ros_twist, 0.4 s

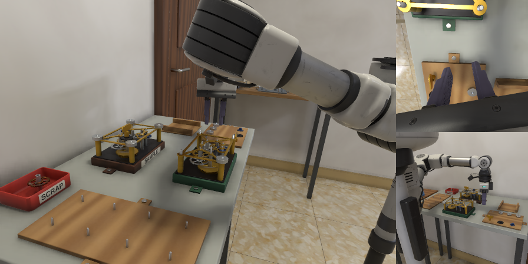R 619 -191 84, -1 1 -100, 96 26 0, 32. Base. Camera 470 513 294, 25 -91 -33, -96 -29 6

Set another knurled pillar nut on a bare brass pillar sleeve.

twist: {linear: {x: 0.060, y: -0.186, z: -0.072}, angular: {x: 0.00, y: -0.01, z: 0.74}}
gripper: {position: 0.032}
cmd_vel: {linear: {x: 0.000, y: 0.000}, angular: {z: 0.000}}
